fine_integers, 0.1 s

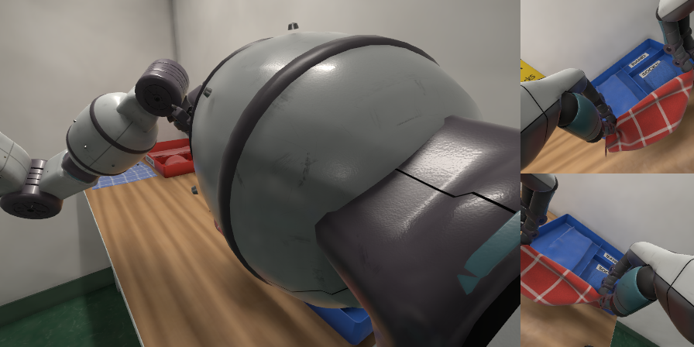R 564 -91 211, -1 0 -100, 100 8 -1, 0, tips 21 49 153, 32 64 154, 6 61 154. L 563 99 214, 0 0 -100, -100 8 0, 0, tips 21 -48 154, 30 -65 155, 5 -59 154. Base. Camera 283 -411 477, 54 76 -36, 82 -58 1
56431,-9057,21130,-21236,-23072,37,0,2144,4923,15274,3232,6357,15358,606,6148,15433,56312,9946,21385,21257,-23096,-28,0,2093,-4798,15353,3019,-6507,15545,539,-5850,15371,0,0,0

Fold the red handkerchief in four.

55132,-9110,19630,-21181,-23223,15,0,2481,7886,13953,2905,4717,14558,694,5187,14892,55022,9971,19893,21257,-23106,-15,0,2551,-8115,13916,2845,-4136,14459,652,-5045,14873,1,19,0
